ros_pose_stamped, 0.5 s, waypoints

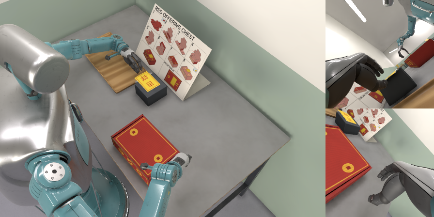R 459 -216 132, 0 1 -100, 82 58 1, 59, tips 15 10 125, 21 84 126, 4 84 125. L 453 365 88, 30 -80 -53, -18 49 -85, 21, tips 16 -29 124, 21 -65 125, 4 -66 125. Base. Camera 279 -606 1173, 17 54 -83, 95 -31 -1
right_pose: {position: {x: 0.4593, y: -0.2160, z: 0.1321}, orientation: {x: 0.461, y: 0.888, z: 0.005, w: 0.000}}
right_gripper: {position: 0.0590}
right_thumb: {thumb_x: 0.0153, thumb_y: 0.0099, thumb_z: 0.1245}
right_index: {index_x: 0.0211, index_y: 0.0839, index_z: 0.1255}
right_middle: {middle_x: 0.0041, middle_y: 0.0838, middle_z: 0.1255}
left_pose: {position: {x: 0.4534, y: 0.3646, z: 0.0885}, orientation: {x: -0.152, y: 0.860, z: -0.479, w: 0.088}}
left_gripper: {position: 0.0214}
left_thumb: {thumb_x: 0.0155, thumb_y: -0.0290, thumb_z: 0.1238}
left_index: {index_x: 0.0207, index_y: -0.0653, index_z: 0.1250}
left_middle: {middle_x: 0.0045, middle_y: -0.0655, middle_z: 0.1250}
base: {forward: 0.0000, left: 0.0000, turn_left: 0.000}

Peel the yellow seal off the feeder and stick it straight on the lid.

right_pose: {position: {x: 0.4591, y: -0.2157, z: 0.1318}, orientation: {x: 0.461, y: 0.888, z: 0.004, w: 0.000}}
right_thumb: {thumb_x: 0.0154, thumb_y: 0.0096, thumb_z: 0.1245}
right_index: {index_x: 0.0212, index_y: 0.0844, index_z: 0.1256}
left_pose: {position: {x: 0.4628, y: 0.3392, z: 0.0785}, orientation: {x: -0.151, y: 0.852, z: -0.493, w: 0.089}}
left_gripper: {position: 0.0208}
left_thumb: {thumb_x: 0.0155, thumb_y: -0.0286, thumb_z: 0.1242}
left_index: {index_x: 0.0217, index_y: -0.0648, index_z: 0.1252}
left_middle: {middle_x: 0.0044, middle_y: -0.0654, middle_z: 0.1247}
base: {forward: -0.0002, left: -0.0002, turn_left: 0.000}
